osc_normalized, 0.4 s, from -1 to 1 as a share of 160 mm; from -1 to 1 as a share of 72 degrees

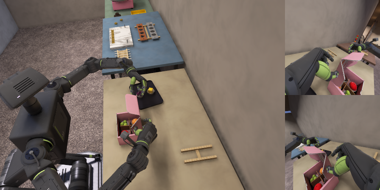R 505 -132 179, -24 82 -52, 88 41 25, 23, tips 15 20 124, 15 74 125, 6 44 74, -10 40 66, -21 39 59. L 519 78 180, -25 -82 -52, -87 43 -25, 23, tips 15 -20 124, 16 -73 125, 6 -43 74, -10 -40 66, -21 -39 59. Base. Camera 481 -704 923, 6 72 -69, 98 -16 -8

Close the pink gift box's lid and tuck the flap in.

[0.019, 0.018, 0.003, 0.001, -0.003, -0.002, 0.51, 0.000, 0.000, 0.000, 0.000, 0.000, 0.000, 0.000, 0.000, 0.000, 0.000, 0.000, 0.000, 0.000, 0.000, 0.000, -0.002, 0.000, 0.001, 0.000, 0.000, 0.000, 0.52, 0.000, 0.000, 0.000, 0.000, 0.000, 0.000, 0.000, 0.000, 0.000, 0.000, 0.000, 0.000, 0.000, 0.000, 0.000, 0.000, 0.000, 0.000]
